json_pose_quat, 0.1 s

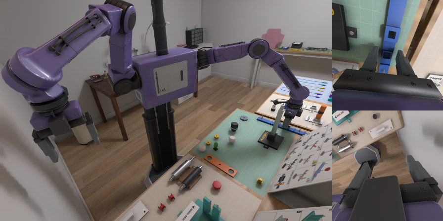R 399 -471 397, 0 0 -100, 0 -100 0, 94. L 475 579 37, -1 0 -100, -24 97 0, 44. Base. Camera 798 -388 682, -76 38 -53, 50 86 -10
{"right": {"position": [0.399, -0.471, 0.397], "rotation": [0.000, -1.000, 0.000, 0.000], "gripper": 0.094}, "left": {"position": [0.475, 0.579, 0.037], "rotation": [0.003, 0.121, -0.993, 0.000], "gripper": 0.044}, "base": [0.000, 0.000, 0.000]}

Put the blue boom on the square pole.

{"right": {"position": [0.400, -0.471, 0.397]}, "left": {"position": [0.475, 0.580, 0.015], "rotation": [0.002, 0.120, -0.993, 0.000]}}
